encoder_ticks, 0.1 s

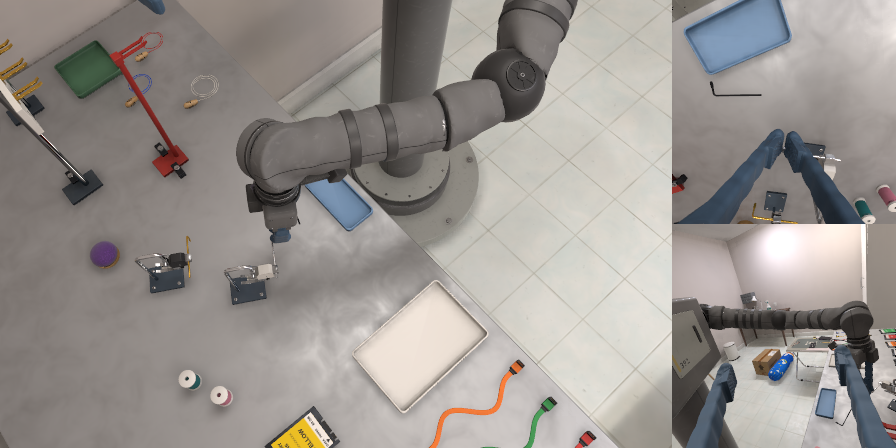R joints 15 39 24 114 -88 114 -76, 388 -266 1173, 5 100 -7, 100 -5 -5, 124. L joints 73 4 -74 62 -145 106 142, 626 -46 885, 7 -10 -99, 86 52 1, 2. Camera 919 222 1771, -35 -19 -92, -36 93 -5
2220,2491,2321,3347,1052,3342,1185,124,2880,2089,1205,2751,393,3257,3668,2

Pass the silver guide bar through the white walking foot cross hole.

2220,2491,2321,3346,1052,3342,1185,124,2886,2086,1208,2714,401,3246,3641,0
